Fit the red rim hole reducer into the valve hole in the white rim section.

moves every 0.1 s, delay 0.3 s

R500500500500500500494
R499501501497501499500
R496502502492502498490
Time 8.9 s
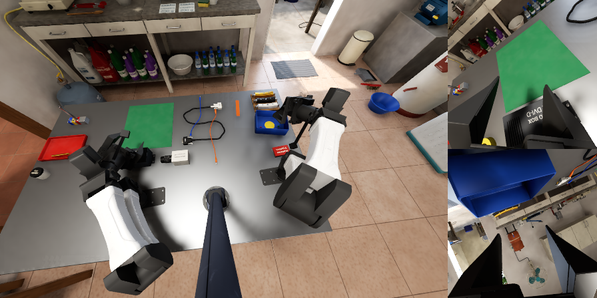C563 R562629358460546579408478467075 L408631330488551585576560475075

R494502503488503496500
R493502504486504495491
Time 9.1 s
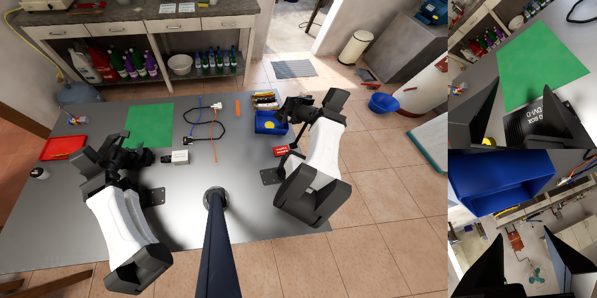C563 R562629358460546579408478467069 L408631330488551585576560475075

R492504504485505495500
R492506503484505494490
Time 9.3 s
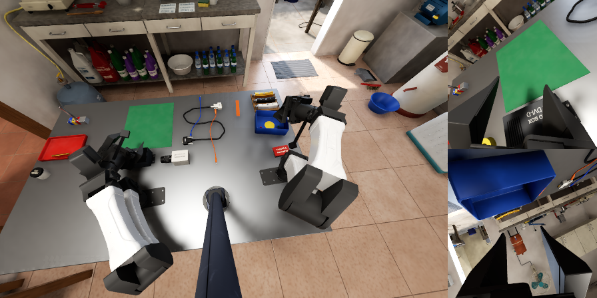C563 R561631358462552576407477470060 L408631330488551585576560475075

R491506503484505493500
R491505503484505493491
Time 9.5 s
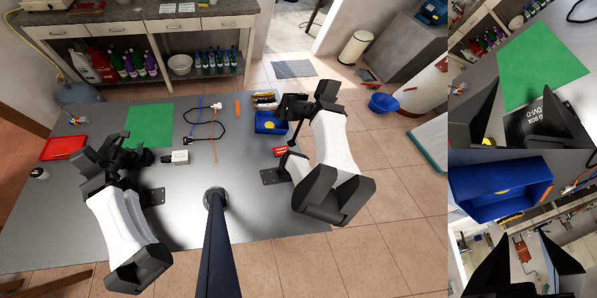C563 R559631359466561572406478474051 L408631330488551585576560475075

R492505503484505494500
R493505503484505494490
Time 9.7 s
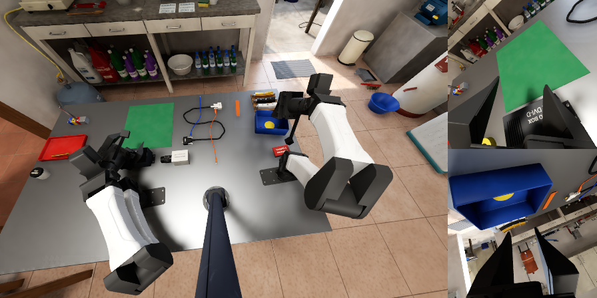C563 R558633360471570565404479480041 L408631330488551585576560475075

R493506503484505494500
R492506503484505494496
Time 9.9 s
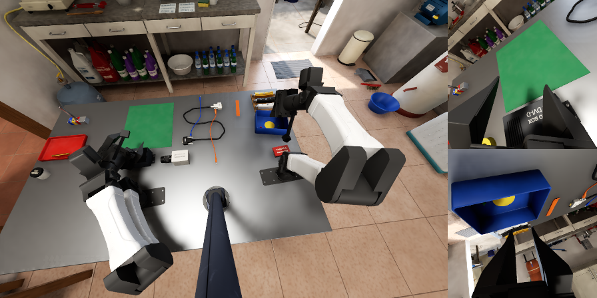C563 R556634360476578558403482485032 L408631330488551585576560475075

R492507503483505494500
R492506502484505494500
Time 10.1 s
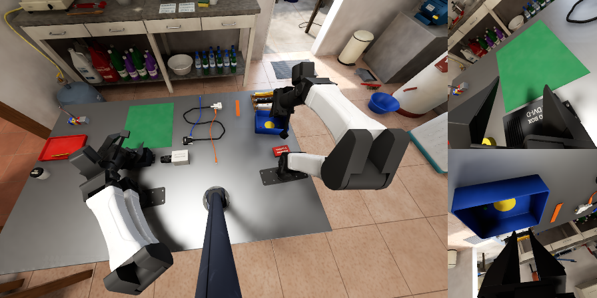C563 R555636361481585550402484490022 L408631330488551585576560475075

R492507502484505494500
R492507502484505494500
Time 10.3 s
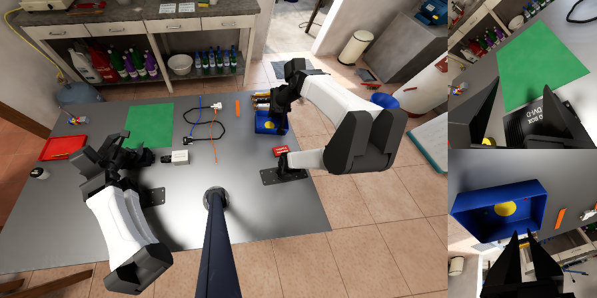C563 R553637361486590540401487495018 L408631330488551585576560475075

R493507503485505494500
R494505503487504495500
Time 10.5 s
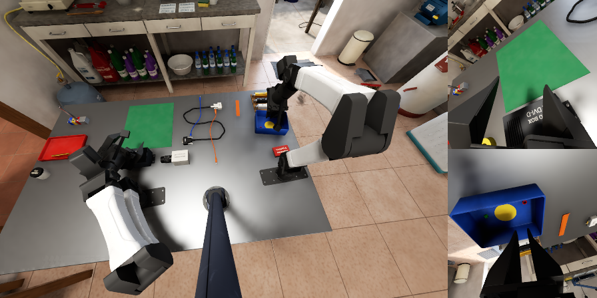C563 R552639361491595530400491499018 L408631330488551585576560475075

R495504502490503496500
R496503502493502497500
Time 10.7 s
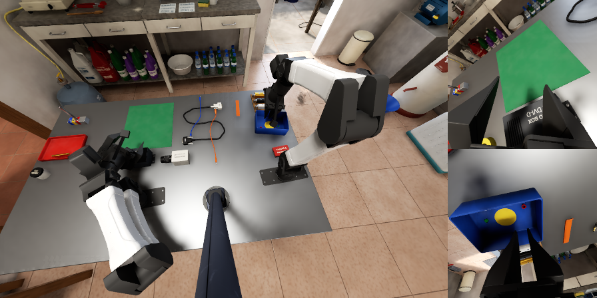C563 R550640362496598520400495503018 L408631330488551585576560475075

R498502501495502498500
hold
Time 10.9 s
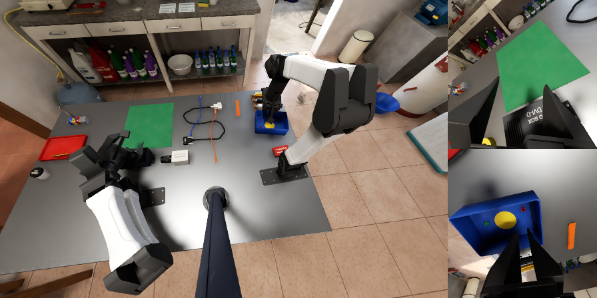C563 R549641362499599512400498506018 L408631330488551585576560475075

hold
R499500501500500500500
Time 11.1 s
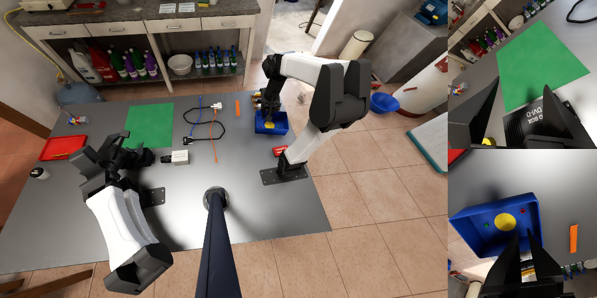C563 R549642362501600508400500507018 L408631330488551585576560475075

R498506498501498500500
R497513495501496501500
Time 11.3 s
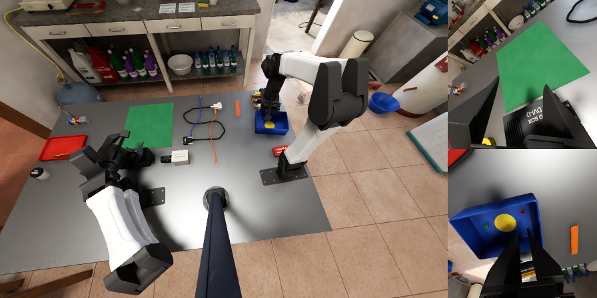C563 R549642362501600506400501508018 L408631330488551585576560475075

R497522492500496501500
R498526493499497500500
R498522495
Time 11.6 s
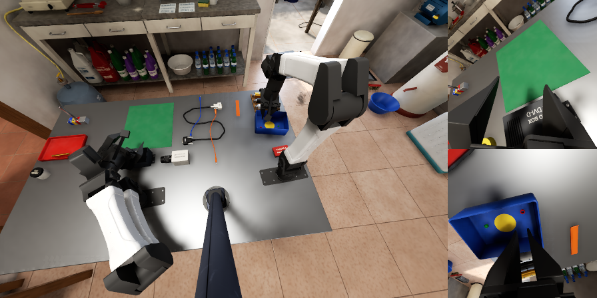C563 R548643362501600507400500507018 L408631330488551585576560475075

R498515497499500500500
R499509497
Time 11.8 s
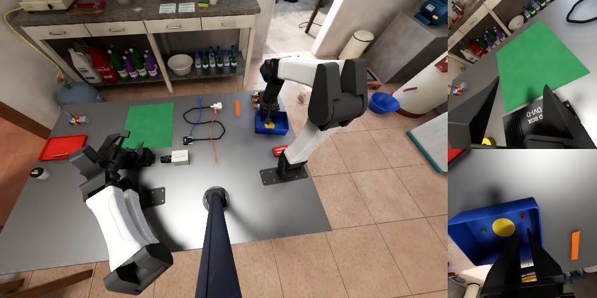C563 R548647361500600507400500505018 L408631330488551585576560475075

hold
hold
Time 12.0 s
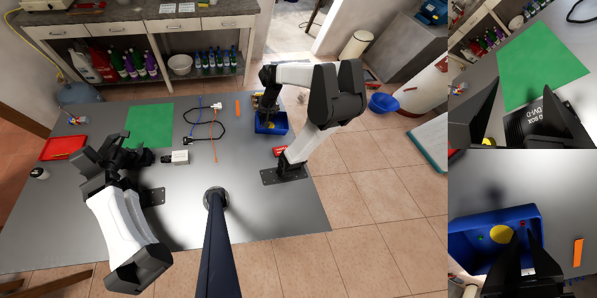C563 R548651360500600507400500504018 L408631330488551585576560475075

hold
R500508498
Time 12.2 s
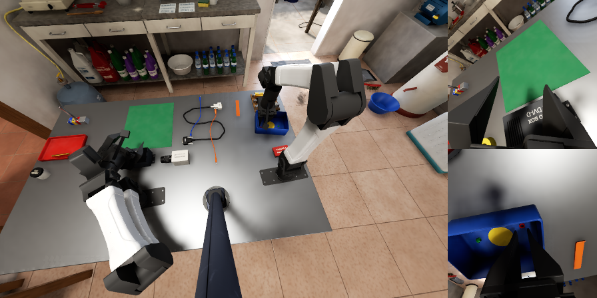C563 R547652360500600507400500504018 L408631330488551585576560475075

R501512497499499499500
R501513497
R501512497
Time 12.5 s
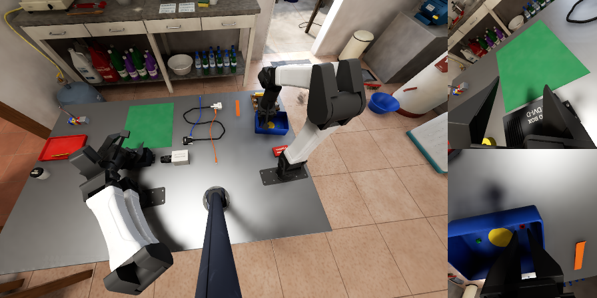C563 R547652360500600507400500504018 L408631330488551585576560475075

R500511499
R501509499
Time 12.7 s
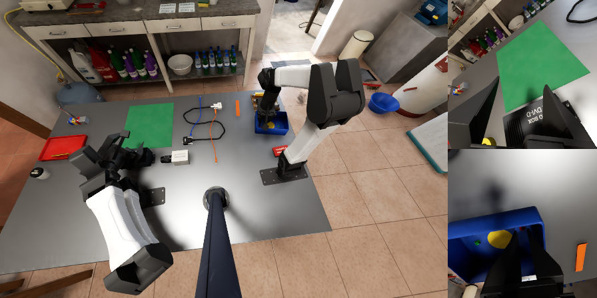C563 R548654360500600507400500504018 L408631330488551585576560475075

R501507499
hold
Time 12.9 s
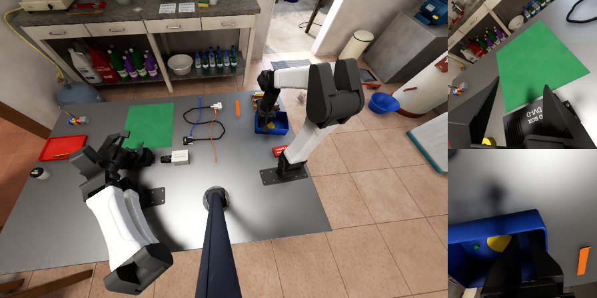C563 R548656359501600507400500504018 L408631330488551585576560475075

hold
R500499500500500500500
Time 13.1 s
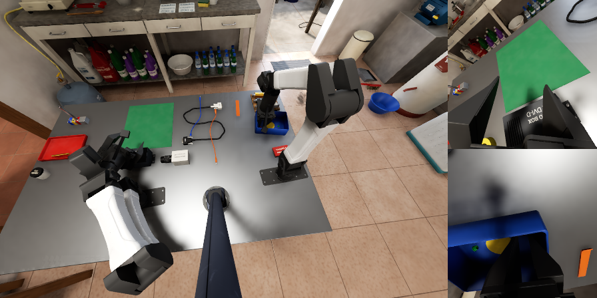C563 R548657360500600507400500504018 L408631330488551585576560475075

R500492502501500500500
R500491502502500500500
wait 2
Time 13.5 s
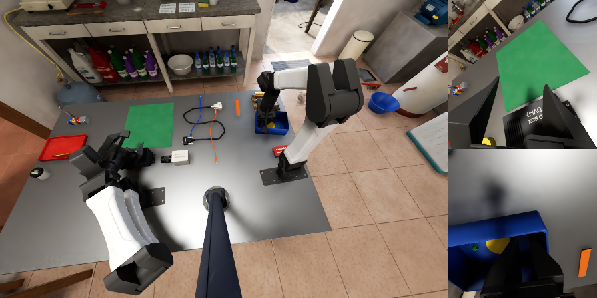C563 R548657359501600506400500504018 L408631330488551585576560475075

R499496504
R499497503
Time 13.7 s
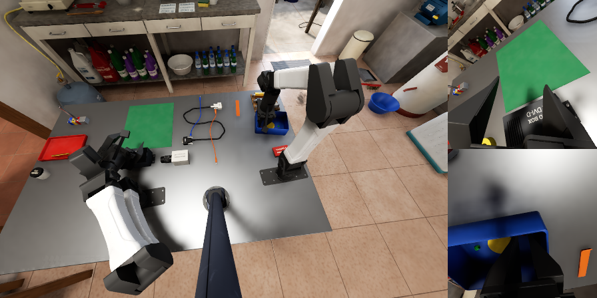C563 R548656359501600506400500504018 L408631330488551585576560475075

R501501500500500500500
R502506497499500500500
R501506496
hold
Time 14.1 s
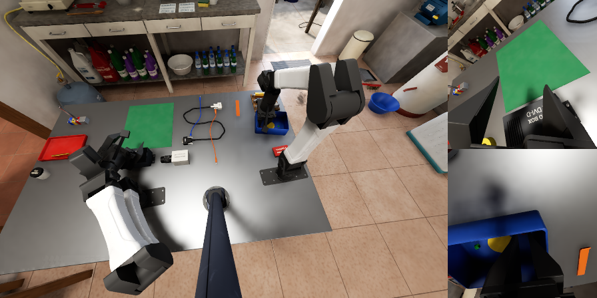C563 R548656359501600507400500504018 L408631330488551585576560475075

R501503498
hold
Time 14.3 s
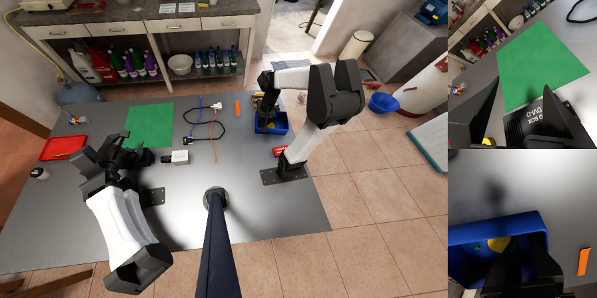C563 R548656359500600507400500504018 L408631330488551585576560475075

hold
R500502498
R500501499
R501501499
hold
hold
R500500499
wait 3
R500499500500500500483
hold
hold
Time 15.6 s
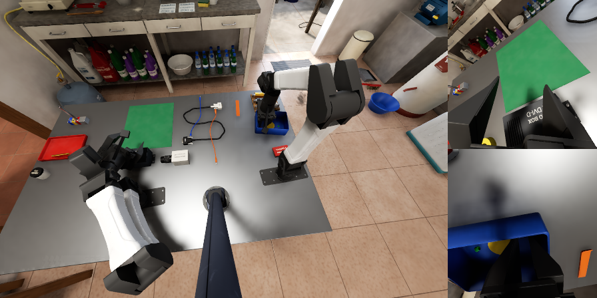C563 R548657358501600506400500504018 L408631330488551585576560475075

hold
hold
